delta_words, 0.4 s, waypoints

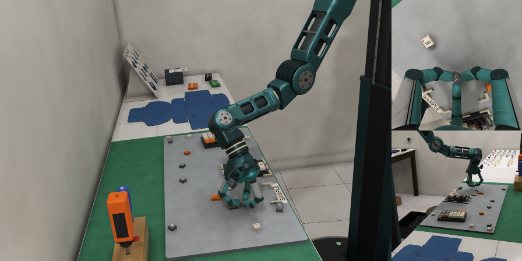R 77 629 912, 0 100 -1, -62 0 79, 17, tips 0 -16 136, 15 9 136, -14 8 137. Base. Camera 663, -4 39 92, 100 9 0

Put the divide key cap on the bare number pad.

R up 24 away 69 tipaway 2 ccw 42 tipleft 18 close 15t500503498i493496495m507496495
